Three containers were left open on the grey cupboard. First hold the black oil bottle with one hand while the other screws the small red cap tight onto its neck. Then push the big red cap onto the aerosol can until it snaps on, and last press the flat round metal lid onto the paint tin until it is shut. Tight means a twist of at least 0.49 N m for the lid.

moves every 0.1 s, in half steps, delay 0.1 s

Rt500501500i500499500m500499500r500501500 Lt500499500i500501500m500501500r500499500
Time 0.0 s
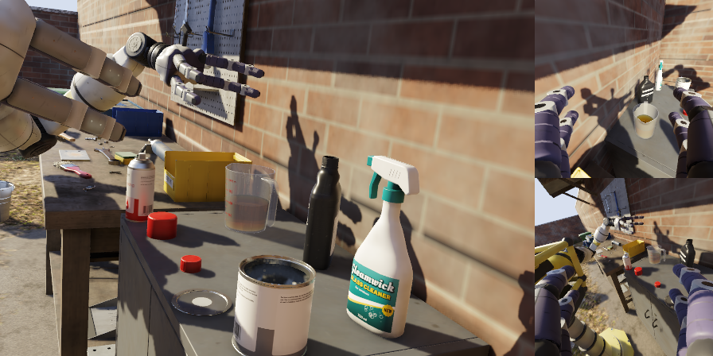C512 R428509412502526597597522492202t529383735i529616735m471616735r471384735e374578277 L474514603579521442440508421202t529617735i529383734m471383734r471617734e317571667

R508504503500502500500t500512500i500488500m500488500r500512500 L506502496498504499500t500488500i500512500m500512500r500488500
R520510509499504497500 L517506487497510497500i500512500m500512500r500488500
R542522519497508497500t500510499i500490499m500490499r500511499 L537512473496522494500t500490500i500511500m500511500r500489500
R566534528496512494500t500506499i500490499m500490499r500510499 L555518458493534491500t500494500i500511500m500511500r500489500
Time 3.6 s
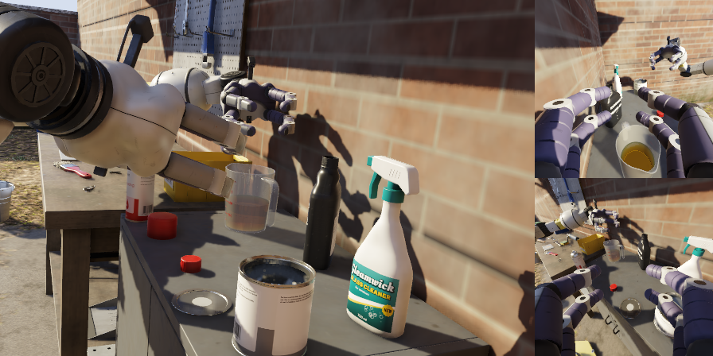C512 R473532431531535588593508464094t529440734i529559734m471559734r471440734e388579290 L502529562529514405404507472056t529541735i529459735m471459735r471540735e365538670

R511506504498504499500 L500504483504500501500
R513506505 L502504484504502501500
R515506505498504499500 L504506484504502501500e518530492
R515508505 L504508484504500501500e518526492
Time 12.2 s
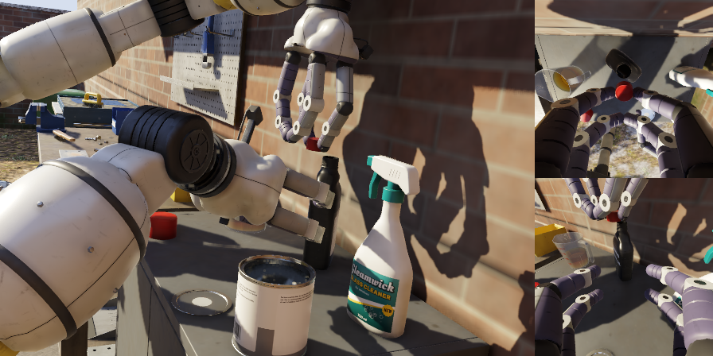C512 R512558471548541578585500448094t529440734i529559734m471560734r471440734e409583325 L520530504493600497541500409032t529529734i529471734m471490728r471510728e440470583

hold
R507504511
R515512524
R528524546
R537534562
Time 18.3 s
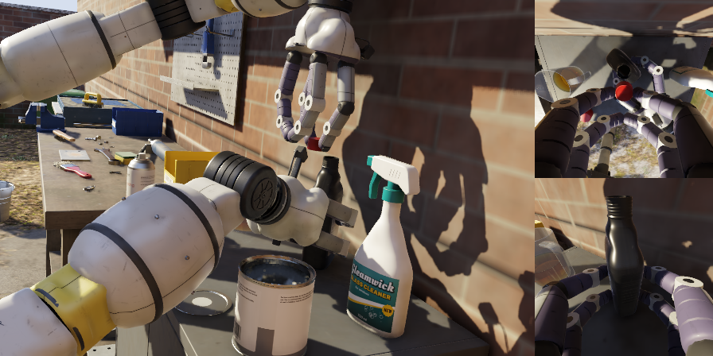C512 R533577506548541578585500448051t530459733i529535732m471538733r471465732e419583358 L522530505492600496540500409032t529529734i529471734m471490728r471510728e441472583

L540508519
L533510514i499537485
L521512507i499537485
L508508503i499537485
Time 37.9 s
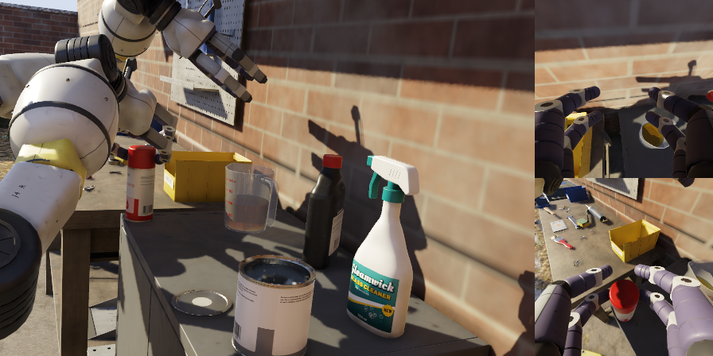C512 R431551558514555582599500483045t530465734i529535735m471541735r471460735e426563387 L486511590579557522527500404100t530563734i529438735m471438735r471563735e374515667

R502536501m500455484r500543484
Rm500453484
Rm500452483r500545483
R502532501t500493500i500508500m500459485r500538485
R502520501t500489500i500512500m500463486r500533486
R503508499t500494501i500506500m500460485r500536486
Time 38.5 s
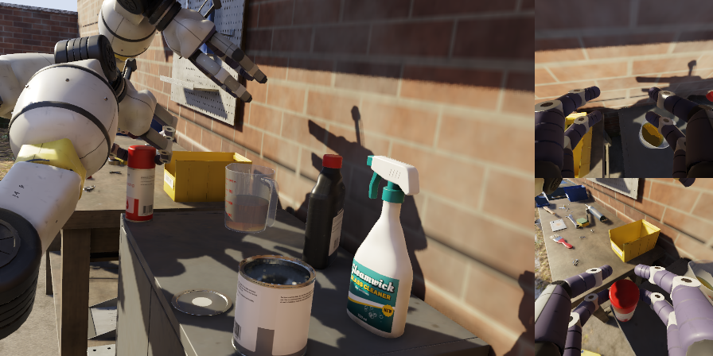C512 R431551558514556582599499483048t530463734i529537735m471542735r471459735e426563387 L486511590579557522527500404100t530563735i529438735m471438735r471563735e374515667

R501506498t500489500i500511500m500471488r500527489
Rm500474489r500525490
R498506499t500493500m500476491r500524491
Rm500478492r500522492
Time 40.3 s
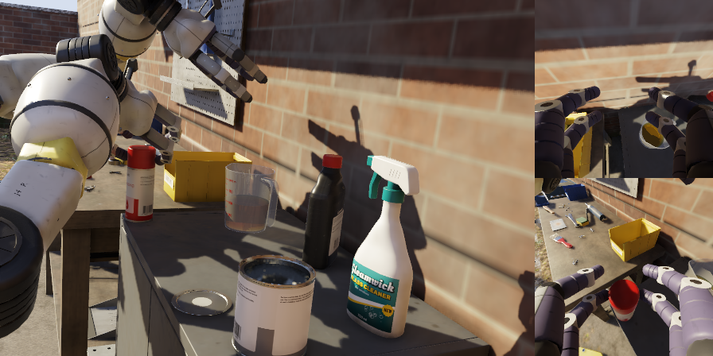C512 R431552558514556581599500483080t530447735i529552735m471544733r471456733e426562387 L486511590579557522527500404100t530563735i529438735m471438735r471563735e374515667

Rm500505501r500496500
Rm500506501r500494501
Rm500506500r500494500
R500498500t500497500i500503500m500507500r500493500
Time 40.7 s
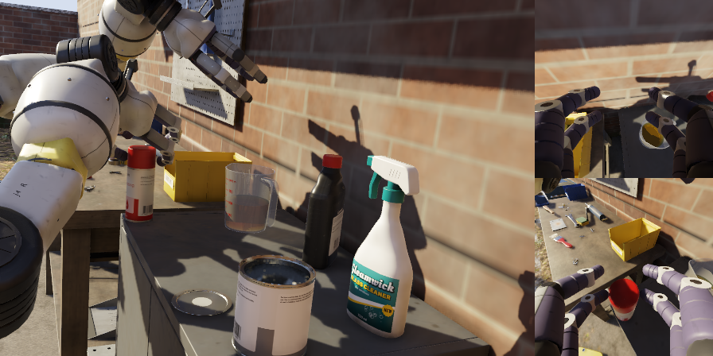C512 R431552558514556581599500483080t530447735i529552735m471549735r471451734e426562387 L486511590579557522527500404100t530563734i529438735m471438735r471563735e374515667

R500482500m500505500
R501462498499502502500t500498500i500503500
R505436487497506503500
R513420471492510504500e512436507
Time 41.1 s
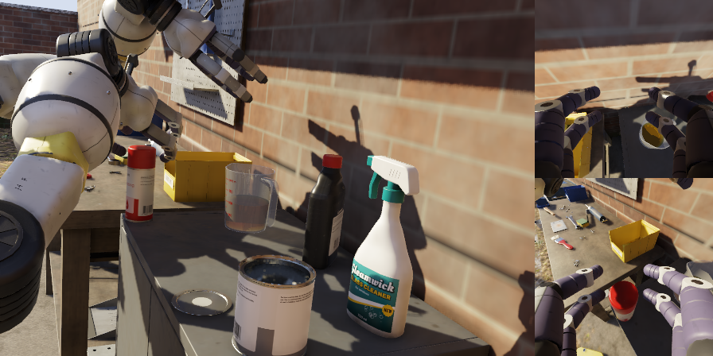C512 R431548558514556581599500483085t530444735i529555735m471555735r471445734e427560388 L486511590579557522527500404100t530563735i529438735m471438735r471563735e374515667

R527438444486520510500
R538472418480530514500
R547504406477534517500
R547520404476536519500
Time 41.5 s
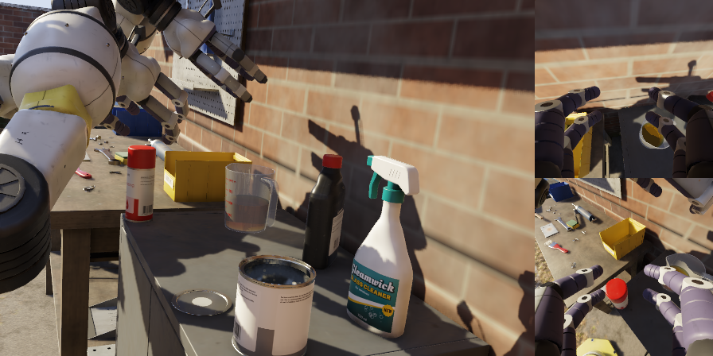C512 R437536546521564574595505469085t530444735i529555735m471556735r471445734e429546386 L486511590579557522527500404100t530563734i529438735m471438735r471563735e374515667

R547526404476536519500e506466472
R545526406476536519500 Le495496502
R547528404476538519500
R549528405478538520500
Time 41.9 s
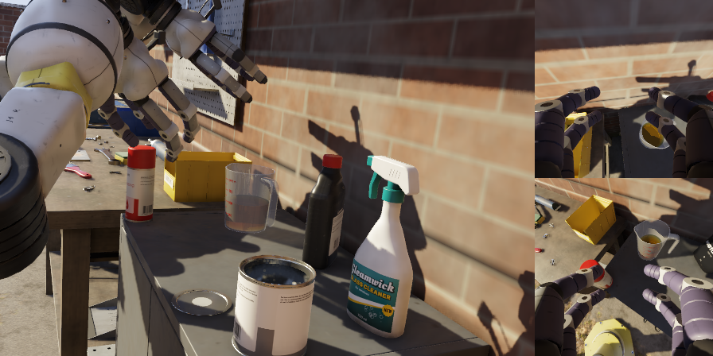C512 R447541525528578556582511444085t530445735i529555735m471556735r471445734e431540378 L486511590579558522526500404100t530563735i529438735m471438735r471563735e374515667

R550530403477538522500e503452463
R550528403479538522500e504430455
R550526403479540522500e498414446
R550526403479538522500e496426454
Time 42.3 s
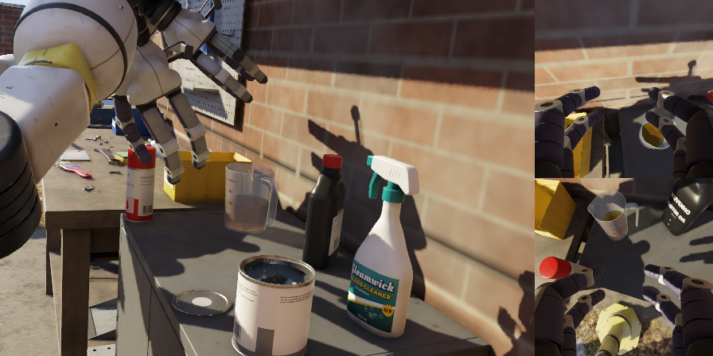C512 R457548503528588537561513422085t530445735i529555735m471556735r471445734e431531369 L487511590579557522527500404100t530563735i529438735m471438735r471563735e374514667

R549526405481538523500e493436455
R549526405483538524500e489428454
R549524405484538522500e488434462
R549528405486538522500e489450466
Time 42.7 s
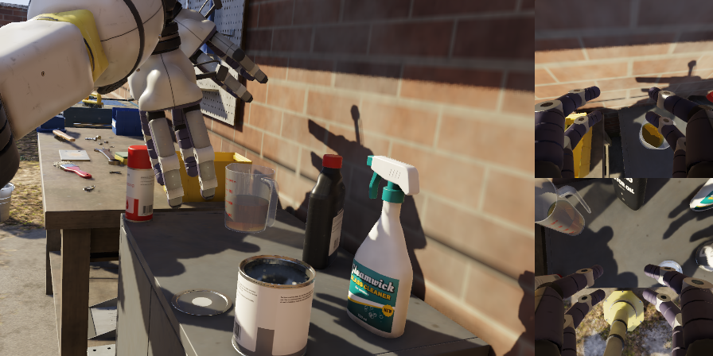C512 R467554482520596518534511407085t530444735i529555735m471556735r471445734e430515358 L487511590579557522527500404100t530563734i529438735m471438735r471563735e374514667

R551526406486538522500e490456475
R549530405486538522500e489460477
R542544419489534517500e491474478
R534558436491526514500e496498482
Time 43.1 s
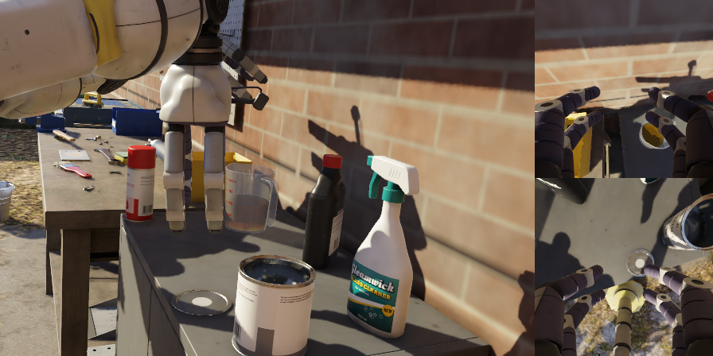C512 R477560460506600505504504400085t530445735i529555735m471556735r471445734e427506351 L486511590579557522527500404100t530563734i529438735m471438735r471563735e374514667

R521558461493516508500
R507544488
R499522502
hold
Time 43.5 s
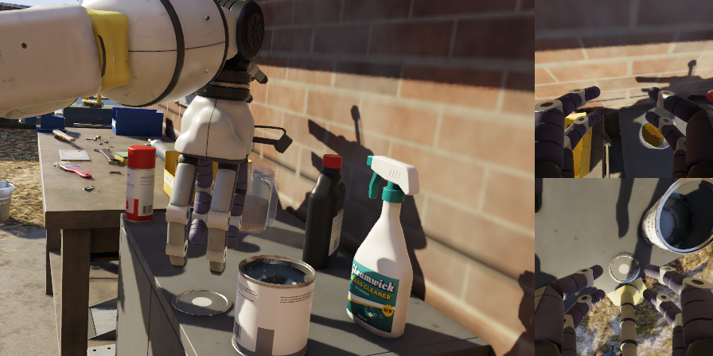C512 R482572451498600500490500401085t530444735i529556735m471556735r471445734e427508349 L487511590579558522527500404100t530563735i529438735m471438735r471563735e374514667

hold
hold
hold
hold
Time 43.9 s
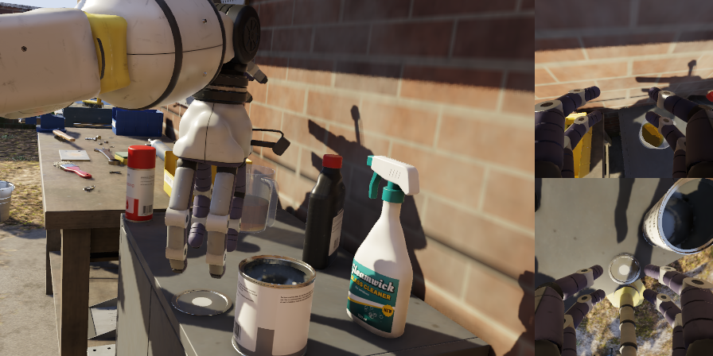C512 R482572451499600500491500400085t530444735i529556735m471556735r471445734e427508349 L486511590579557522527500404100t530563735i529438735m471438735r471563735e374514667

hold
R500516500
R500532500t500501500i500499500m500499500r500501500
R501554498t500504499i500494499m500494499r500505499
R501562496t500501500i500499500m500499500r500501500
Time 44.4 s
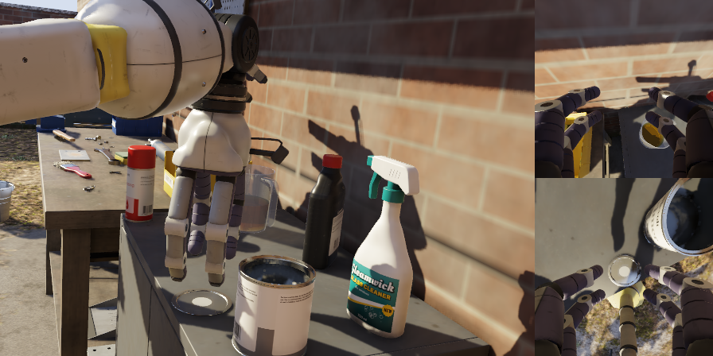C512 R482577451499600500491500400084t530445735i529555735m471555735r471445734e427510348 L486511590579557522527500404100t530563735i529438735m471438735r471563735e374514667

R501560498t500505499i500494499m500494499r500506499
R500548500t500499500i500501500m500501500r500499500
R500532500r500499500
R498520499t500498501r500497501
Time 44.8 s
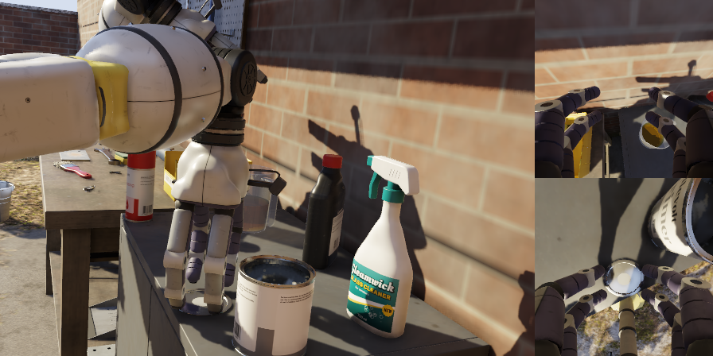C512 R482589451499600499491499400078t530448734i529551734m471552734r471448734e428516347 L486511590579558522527500404100t530563735i529438735m471438735r471563735e374514667

R500508500
R500504500i500502501
hold
Rt500512500i500489501m500489501r500511501
hold
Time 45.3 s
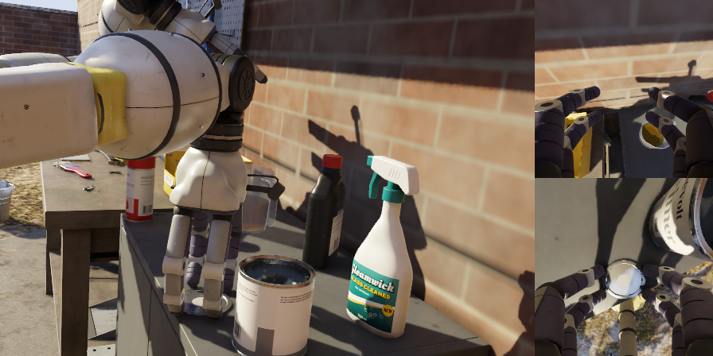C512 R482590451500600500491500400080t530447735i529553734m471553734r471447734e428518347 L486511590579557522527500404100t530563735i529438735m471438735r471563735e374514667

Rt500504499i500493499m500494499r500507499
Rt500511497i500479495m500480495r500520495
Rt500520493i500466489m500467489r500534489
Rt500524493i500461488m500462488r500540488
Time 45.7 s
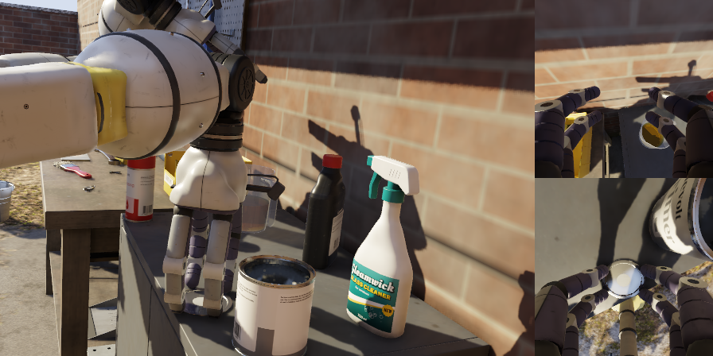C512 R482590451500600500491500400065t530456734i529547735m471547735r471452735e428518347 L486511590579557522527500404100t530563734i529438735m471438735r471563735e374514667

Rr500540487
hold
Ri500461487m500462487
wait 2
R500494500
R500480500
R502456501
R500436500
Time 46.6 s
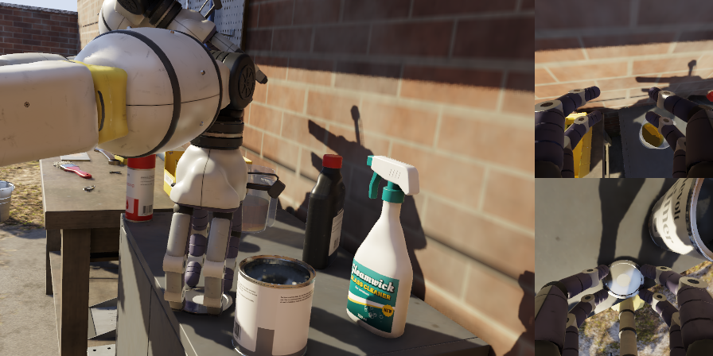C512 R482589451499600500491500400065t530457734i529547735m471546735r471452735e428517347 L487511590579558522527500404100t530563734i529438735m471438735r471563735e374514667

R500416500
R501402498
R504398495
R511400487e487432508
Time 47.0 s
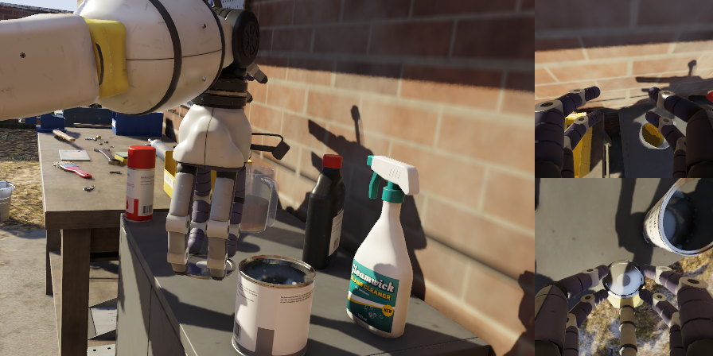C512 R482571450500600500491500400065t530457734i529547735m471546735r471452735e427508348 L486511590579557522527500404100t530563735i529438735m471438735r471563735e374514667

R527412467e481422500
R542434447e483446489
R558458429e488474481
R565480421
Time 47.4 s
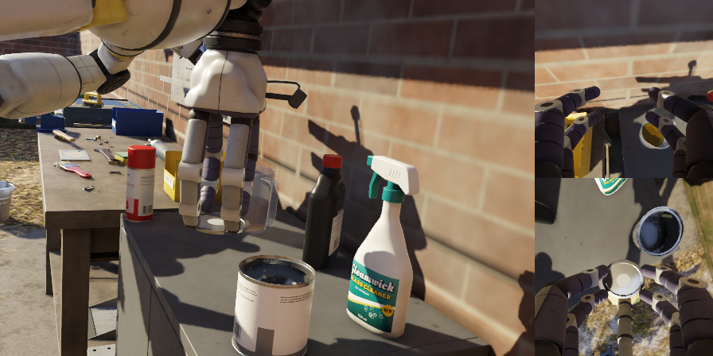C512 R487552444499600500491500400065t530457734i529547735m471546735r471452735e424494348 L486511590579557522527500404100t530563735i529438735m471438735r471563735e374514667

R565496421
R561506426
R546510444
R530508464
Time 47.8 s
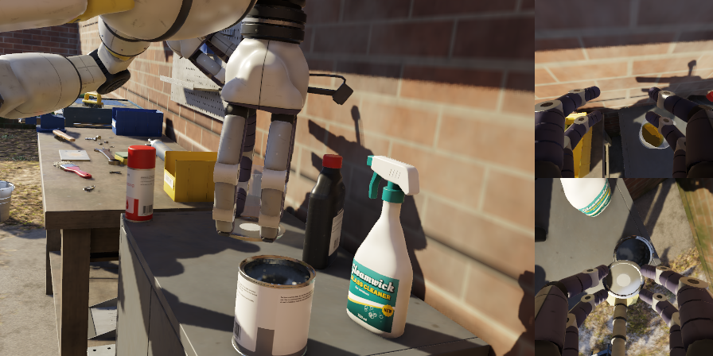C512 R500550428498600501491501400065t530457734i529547735m471546735r471452735e423494344 L486511590579557522527500404100t530563735i529438735m471438735r471563735e374514667

R512504483
R504502495
R500502500499500497500
hold
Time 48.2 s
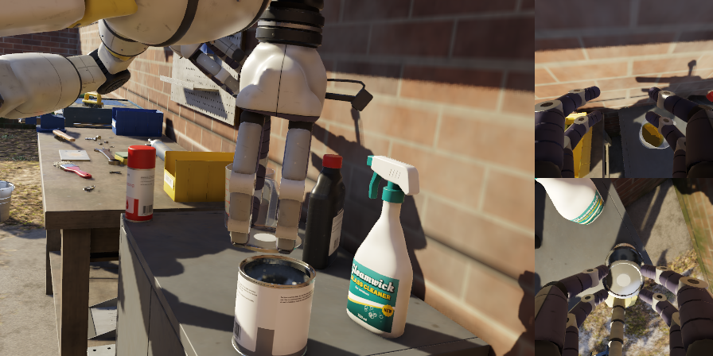C512 R504551423499600500491500400065t530457734i529547735m471546735r471452735e423495343 L486511590579557522527500404100t530563734i529438735m471438735r471563735e374514667

hold
hold
hold
R511512498
R521526495
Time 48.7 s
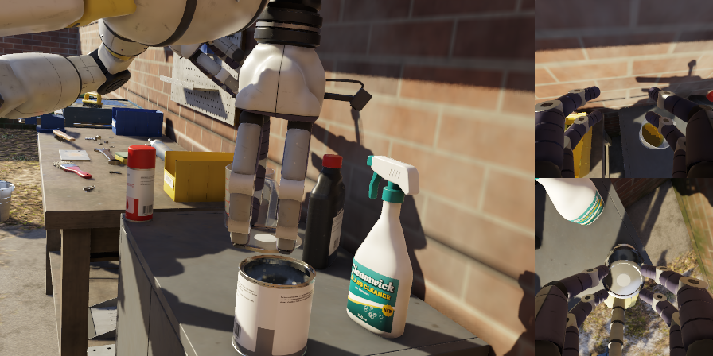C512 R504551423499600500491500400065t530457734i529547735m471546735r471452735e423495342 L486511590579557522527500404100t530563735i529438735m471438735r471563735e374514667

R525534496
R520534497
R511530498
R504526499
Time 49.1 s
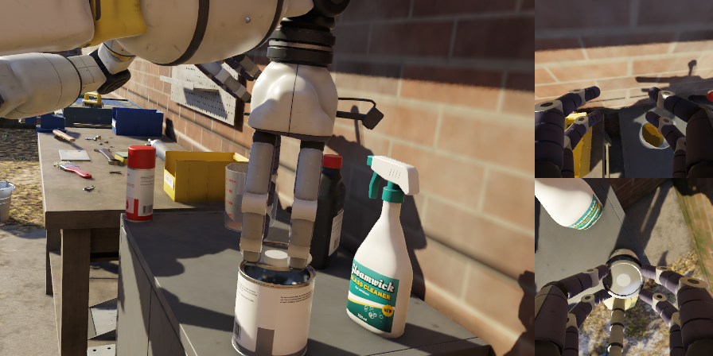C512 R509557422499600500491500400065t530457734i529547735m471546735r471452735e424498345 L486511590579558522527500404100t530563735i529438735m471438735r471563735e374514667

R502524501
R500522500
R501528498
R501532498
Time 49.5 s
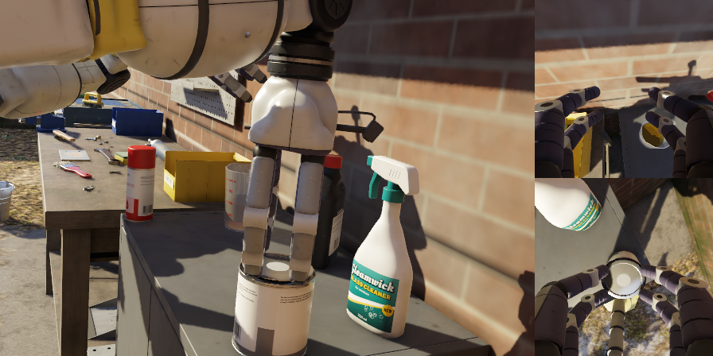C512 R509560422500600500491500400065t530457734i529547734m471547735r471452735e424500344 L486511590579557522527500404100t530563734i529438735m471438735r471563735e374514667

R503534499
R503532499
hold
hold
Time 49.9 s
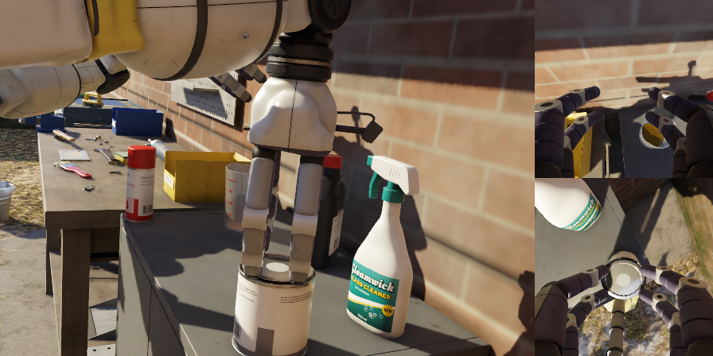C512 R509561422500600500491500400065t530457734i529547734m471546734r471452735e425500344 L486511590579557522527500404100t530563735i529438735m471438735r471563735e374514667

R503516499
R503504499i500462488m500462488r500540488
R503502499t500516495i500471492m500472492r500530492
Rt500502499i500490498m500491498r500511498
R500502500t500493501i500503500m500504500r500498500
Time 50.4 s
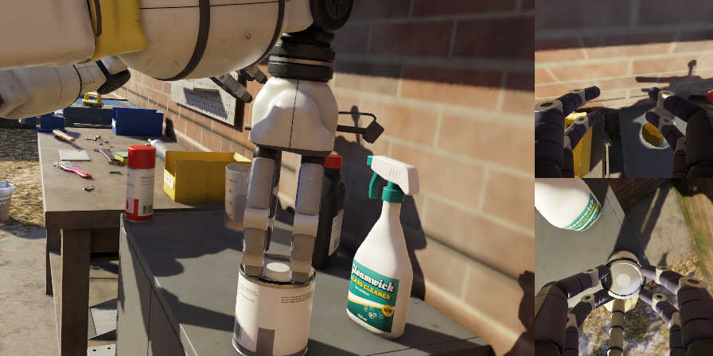C512 R509561422499600500491500400065t530457734i529547734m471546735r471452735e425500344 L486511590579558522527500404100t530563735i529438735m471438735r471563735e374514667

Rt500491501i500505500m500506500r500497500
Rt499490501i500506500m500507500r500496500
Ri500506500m500504500r500496500
Rt500499500i500502500m500501500r500497500
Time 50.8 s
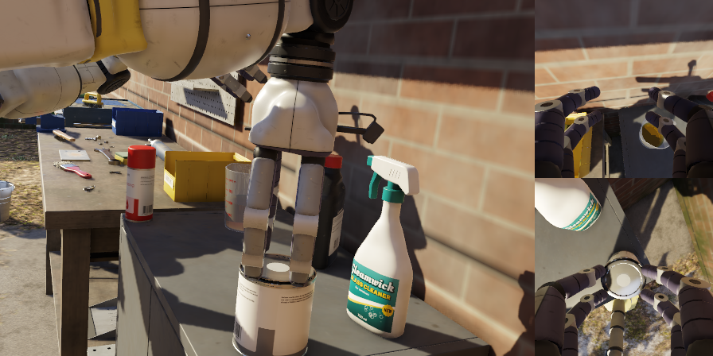C512 R510561422499600500491500400077t530448735i529551734m471551734r471449735e425500344 L486511590579557522527500404100t530563735i529438735m471438735r471563735e374514667

R500496500t500502500r500499500
R498486499500498494500i500499500r500501500
R496472499504494484500t500494500i500506500m500507500r500494500
R487450495506488472500t500481500i500518500m500519500r500482500
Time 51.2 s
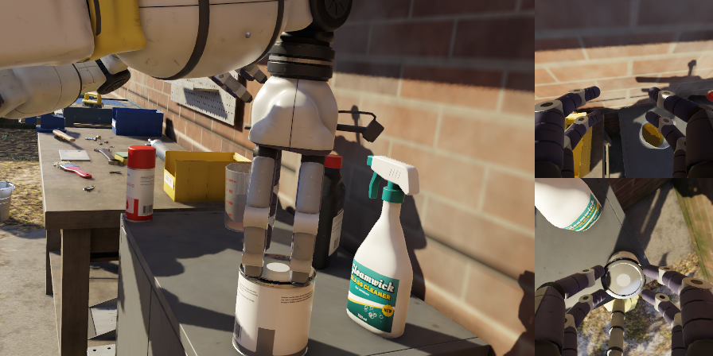C512 R510560422501600500491500400079t529448735i529553734m471552734r471447735e424500343 L487511590579558522527500404100t530563734i529438735m471438735r471563735e374514667

R477432494507484462500t500476500i500524500m500524500r500476500
R463424491509482458500m500518500
R452428487509482458500
R448430485507482456500
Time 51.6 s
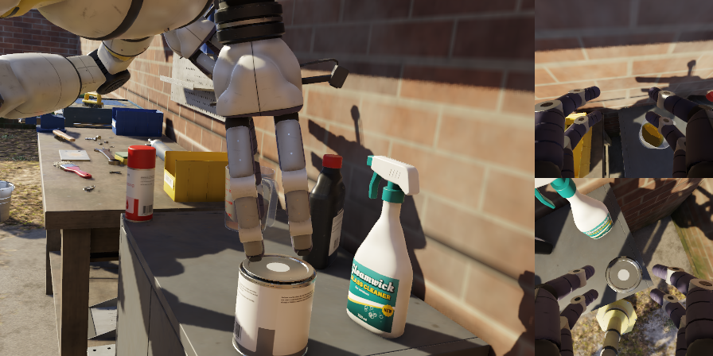C512 R506547421527596505503504400125t529424735i529575734m471575735r471425735e416494324 L486511590579557522526500404100t530563735i529438735m471438735r471563735e374514667

R445434487505482457500
R447434487502482458500r500499500
R453440489501484462500
R465456491501488473500
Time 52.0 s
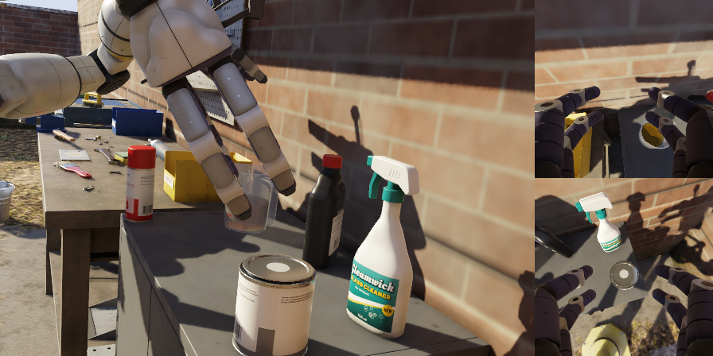C512 R496531418557581512517503402129t529423735i529577734m471577735r471423735e403491302 L486511590579557522526500403100t530563735i529438735m471438735r471563735e373515667

R479472494502492484500
R491486497500496494500
hold
hold
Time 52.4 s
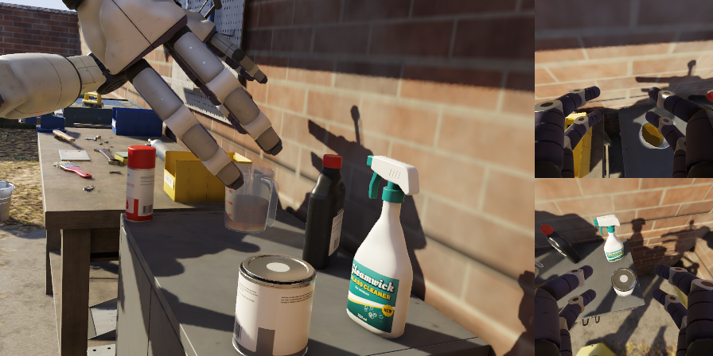C512 R491523417569570517524500403129t529423735i529577734m471577735r471423735e397491294 L486511590579557522526500404100t530563735i529438735m471438735r471563735e374514667

R502502501
hold
hold
hold
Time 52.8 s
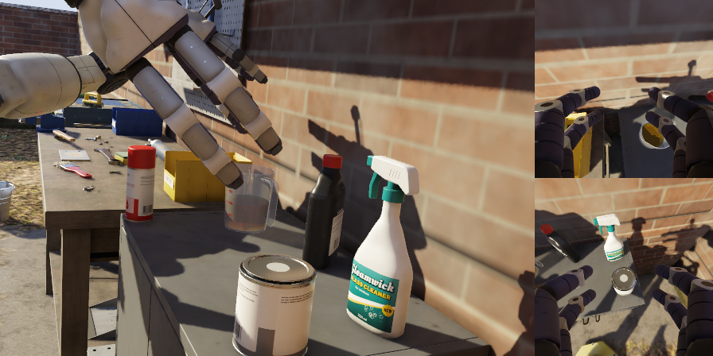C512 R491524417568571517524500403129t529423735i529577734m471577735r471423735e397491294 L486511590579557522527500404100t530563734i529438735m471438735r471563735e374514667

hold
hold
hold
hold
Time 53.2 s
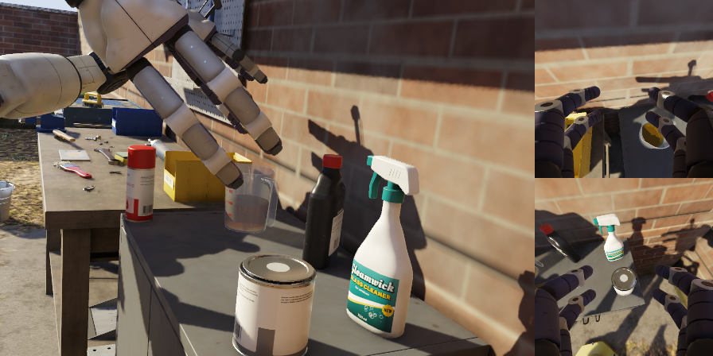C512 R491524417568571517524500403129t529423735i529577734m471577735r471423735e397491294 L486511590579557522527500404100t530563735i529438735m471438735r471563735e374514667

hold
hold
hold
hold
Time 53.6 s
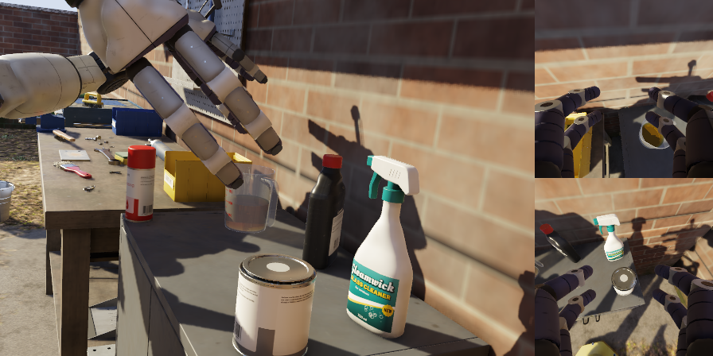C512 R491524417568571517524500403129t529423735i529577734m471577735r471423735e397491294 L486511590579557522527500404100t530563734i529438735m471438735r471563735e374514667

done
